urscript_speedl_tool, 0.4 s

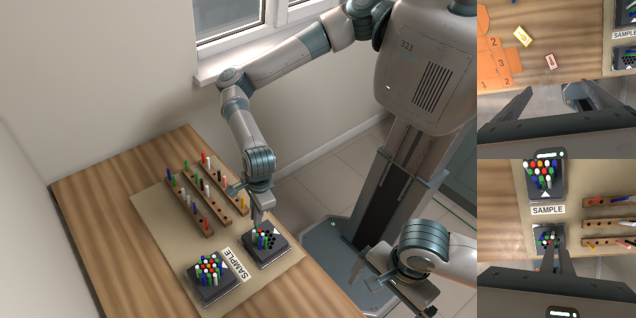R 49 896 590, 0 100 1, -40 -1 92, 11. L 304 777 289, 0 100 0, -58 0 81, 128. Base. Camera 1049, 0 73 68, 100 1 0

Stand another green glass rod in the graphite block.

speedl(in_tool([-0.002, 0.000, 0.049, 0.00, 0.00, 0.00]), a=5) # right
rq_move(255) # right
speedl(in_tool([0.000, 0.000, 0.000, 0.00, 0.00, 0.00]), a=5) # left
rq_move(0) # left
set_base([0.000, 0.000, 0.000])
